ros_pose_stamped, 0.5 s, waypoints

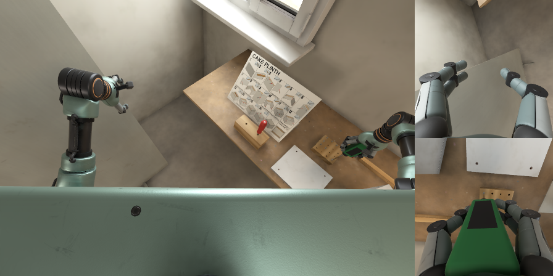R 394 -645 165, -2 1 -100, 67 75 0, 35, tips 0 -26 145, 12 25 146, -12 26 146. L 528 322 377, 54 9 -84, -81 -23 -54, 60, tips 0 39 145, 12 -38 147, -12 -38 147. Base. Camera 114 -1 894, 42 0 -91, 1 -100 0
right_pose: {position: {x: 0.3939, y: -0.6452, z: 0.1651}, orientation: {x: -0.356, y: -0.934, z: -0.003, w: 0.010}}
right_gripper: {position: 0.0349}
right_thumb: {thumb_x: 0.0000, thumb_y: -0.0265, thumb_z: 0.1448}
right_index: {index_x: 0.0115, index_y: 0.0254, index_z: 0.1462}
right_middle: {middle_x: -0.0115, middle_y: 0.0256, middle_z: 0.1460}
left_pose: {position: {x: 0.5282, y: 0.3219, z: 0.3767}, orientation: {x: -0.760, y: 0.584, z: -0.193, w: 0.208}}
left_gripper: {position: 0.0595}
left_thumb: {thumb_x: 0.0000, thumb_y: 0.0391, thumb_z: 0.1450}
left_index: {index_x: 0.0115, index_y: -0.0375, index_z: 0.1465}
left_middle: {middle_x: -0.0115, middle_y: -0.0376, middle_z: 0.1467}
base: {forward: 0.0000, left: 0.0000, turn_left: 0.000}

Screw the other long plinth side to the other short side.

right_pose: {position: {x: 0.3931, y: -0.6467, z: 0.1647}, orientation: {x: -0.173, y: -0.985, z: -0.001, w: 0.012}}
right_gripper: {position: 0.0205}
right_thumb: {thumb_x: 0.0000, thumb_y: 0.0162, thumb_z: 0.1200}
right_index: {index_x: 0.0115, index_y: -0.0095, index_z: 0.1303}
right_middle: {middle_x: -0.0115, middle_y: -0.0093, middle_z: 0.1300}
left_pose: {position: {x: 0.5282, y: 0.3214, z: 0.3769}, orientation: {x: -0.762, y: 0.584, z: -0.192, w: 0.204}}
left_gripper: {position: 0.0606}
left_thumb: {thumb_x: 0.0000, thumb_y: 0.0397, thumb_z: 0.1450}
left_index: {index_x: 0.0115, index_y: -0.0378, index_z: 0.1466}
left_middle: {middle_x: -0.0115, middle_y: -0.0387, middle_z: 0.1467}
